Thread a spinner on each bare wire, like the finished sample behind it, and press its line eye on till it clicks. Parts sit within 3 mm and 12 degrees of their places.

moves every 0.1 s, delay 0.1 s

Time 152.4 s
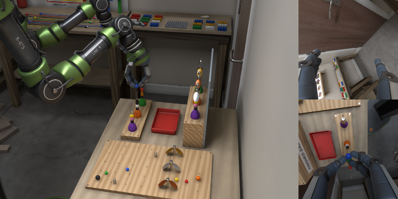C532 R489666547494600501403494523005t500488646i512513647m488507646e417634490 L482650627576556533448583478126t500575645i512426647m488426647e375636580

R499503500
hold
hold
hold
R500506499
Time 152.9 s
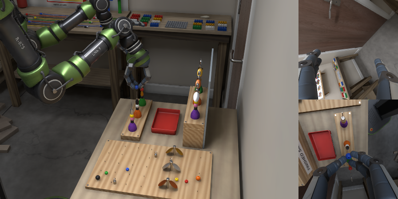C532 R489667547494600501403494523005t500488646i512513647m488507646e417635490 L482650627576556533448583478126t500575645i512426647m488426647e375636580

R500513499
R499522499
R499525499
R499525499
R499520499
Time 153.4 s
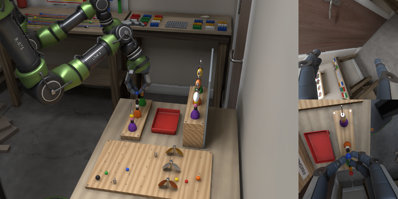C532 R489675547494600501403494522005t500488646i512513647m488507646e416635489 L482650627576556533448583478126t500575645i512426647m488426647e375636580

R499513499500500499500
hold
hold
hold
hold
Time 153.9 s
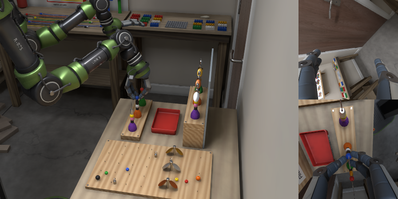C532 R489680547495600501403495522005t500488646i512514647m488507646e415635488 L482650627576556533448583478126t500575645i512426647m488426647e375636580

Rt500502500i500497499
Rt500501500i500499500
Rt500499500i500501500m500501500
Rt500497500i500503500m500503500
Rt500496500i500504500m500505500
